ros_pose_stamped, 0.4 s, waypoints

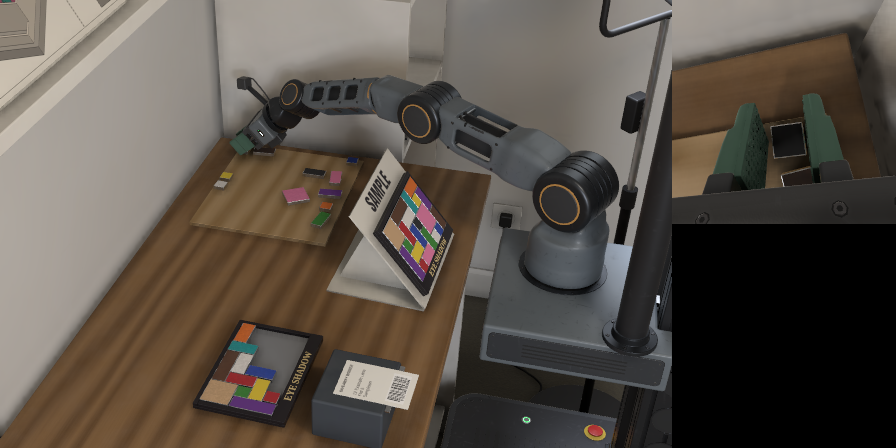R 773 -288 32, 74 -3 -67, -4 -100 0, 28. Base. Camera 110 1479 1111, 20 -80 -57, -97 -25 1
pose: {position: {x: 0.7733, y: -0.2877, z: 0.0324}, orientation: {x: 0.914, y: -0.020, z: 0.406, w: 0.009}}
gripper: {position: 0.0283}
base: {forward: 0.0000, left: 0.0000, turn_left: 0.000}

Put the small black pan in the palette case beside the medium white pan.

pose: {position: {x: 0.7733, y: -0.2877, z: 0.0333}, orientation: {x: 0.913, y: -0.020, z: 0.406, w: 0.009}}
gripper: {position: 0.0003}
